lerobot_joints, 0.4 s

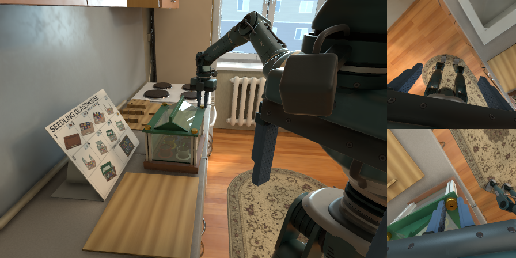R joints 44 127 -112 64 -31 59 62, -73 -753 193, 0 0 -100, -50 86 0, 23. L joints 126 22 -97 91 -57 96 -111, 414 53 430, 0 0 -100, 0 -100 0, 110. Torso joints 498. Base. Camera 618 143 596, -53 -74 -42, -82 57 2
{"right_j1.pos": 44.3, "right_j2.pos": 127.4, "right_j3.pos": -111.7, "right_j4.pos": 64.1, "right_j5.pos": -30.6, "right_j6.pos": 58.6, "right_j7.pos": 62.5, "right_grip.pos": 21, "left_j1.pos": 126.0, "left_j2.pos": 21.5, "left_j3.pos": -97.1, "left_j4.pos": 90.6, "left_j5.pos": -56.6, "left_j6.pos": 96.2, "left_j7.pos": -111.0, "left_grip.pos": 100, "t1.pos": 497.5, "forward.pos": 0.0, "left.pos": 0.0, "turn_left.pos": 0.0}

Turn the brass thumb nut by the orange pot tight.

{"right_j1.pos": 44.6, "right_j2.pos": 127.4, "right_j3.pos": -111.6, "right_j4.pos": 64.3, "right_j5.pos": -31.2, "right_j6.pos": 58.5, "right_j7.pos": 67.1, "right_grip.pos": 0, "left_j1.pos": 125.9, "left_j2.pos": 21.6, "left_j3.pos": -97.1, "left_j4.pos": 90.7, "left_j5.pos": -56.6, "left_j6.pos": 96.1, "left_j7.pos": -111.0, "left_grip.pos": 100, "t1.pos": 498.3, "forward.pos": 0.0, "left.pos": 0.0, "turn_left.pos": 0.0}
